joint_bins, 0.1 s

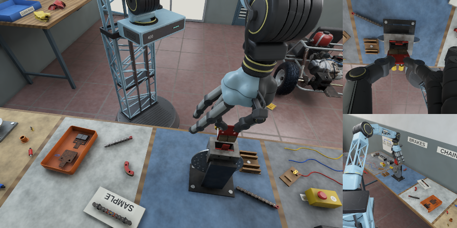R joints 5 47 -33 72 25 66 105, 810 -323 303, 1 -3 -100, -81 -59 1, 14, tips 0 -21 175, 30 103 173, 0 16 178, -30 95 176. Torso joints 588. Camera 891 -667 676, -45 51 -74, 72 69 3

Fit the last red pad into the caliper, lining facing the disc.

128 128 128 128 128 128 128 0 128 128 128 128 128 128 128 128 128 128 128 128 128
